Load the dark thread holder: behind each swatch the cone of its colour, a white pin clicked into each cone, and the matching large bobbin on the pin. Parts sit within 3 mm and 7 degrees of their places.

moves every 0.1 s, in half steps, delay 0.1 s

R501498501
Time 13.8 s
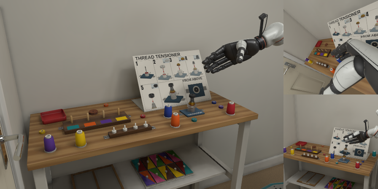C520 R584561509437536431435524572136t521485675i530648677m506649678r482650673l460647646e749519509

Ri499500500m500497500
Ri497500500m500473498r500485502l500497502
Ri494500500m501438479r501441491l502469509
Ri493500499m502424446r502416458l509424494
Rm503445439r503430424l510414454
Rm502477457r502469435l506446436
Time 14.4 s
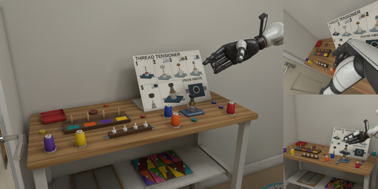C520 R584561509437536431435524572100t521484675i522644678m508567628r484562629l468569638e749519509

Rm501495484r501494471l501486452
Rm500499491r501500497l500501478
Ri500501500m500500494r501500496l501501493
R505504509t500506501i500496500m500500495l501501495
R511508520501502499500t500511501i500490500
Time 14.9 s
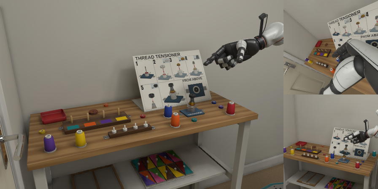C520 R584561510436536432435524572095t522486676i522642678m509562606r486557595l470555586e749519508

R517512533503506497500t500513501i500488500
R521518543503508497500t500513500i500489499
R527522552503508494500t499512500i499488500
R529524558504510493500t499512500i499488500
R529524560507514493500t500513500i500487499
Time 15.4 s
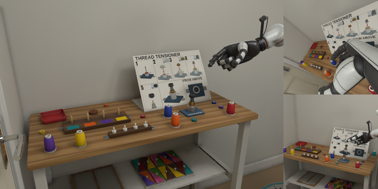C520 R589566521434539436441524577067t521505676i521624678m509562606r486557594l470556585e751520504

R529526563507514493500t500512500i500488494
R530528565507516490500t501510499i501488485
R529528566509518489500t501509494i502488480
R528526565509518489500t501510487i502491486
R526528566509518489500t501509484i501496494
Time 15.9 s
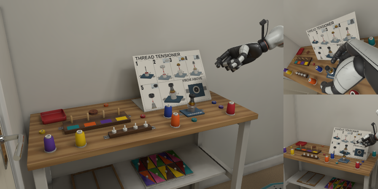C520 R598574540428549451456523587035t523525671i523600657m509562606r486557594l470556585e753522499

R526528566510520490500t499504491i500498499
R526528566510520490500t500504490
R525528564509520489500t501504494
R523530569510522488500
R522530570510522488500t500499502
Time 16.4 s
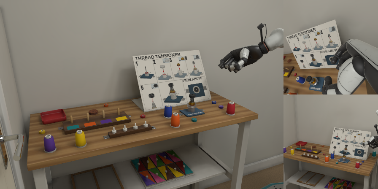C520 R604582559426560468474518595026t523533655i523599657m509562605r486557594l470556584e751522497

R520530569510520488500t500500502i501497499m500500499r500501498l500500499
R516528567509520489500t500501499i500500499m501500500r499500500l501500500
R515528566510520490500t500501499i500499500m501500500
R512530565510520490500t500503498i500497499m500500497r500500498l500500498
R509528565510520490500t501501499i500501500m499500500r500501500l500500501
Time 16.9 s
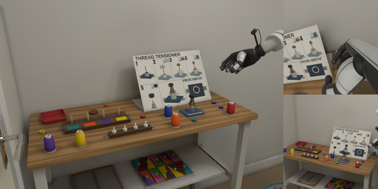C520 R608590576428568485491513599025t523533655i524598656m509562605r486557594l470556584e744519499

R505526564509518492500l500500501
R500524558507516493500m500500502r500500501
R493522554507514493500i500501501
R486522549507512493500
R479520545506512495500
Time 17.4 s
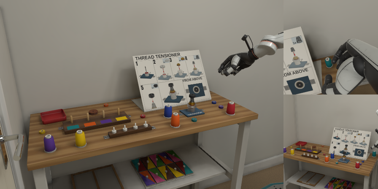C520 R607599593432574500506506600025t524535654i524599656m509562605r486557594l470556585e733515506

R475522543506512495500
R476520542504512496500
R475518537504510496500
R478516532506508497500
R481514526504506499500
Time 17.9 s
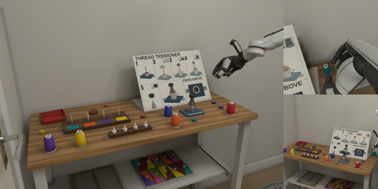C520 R601605604436577508515502599025t524535654i524599657m509562605r486557594l470556585e720514515

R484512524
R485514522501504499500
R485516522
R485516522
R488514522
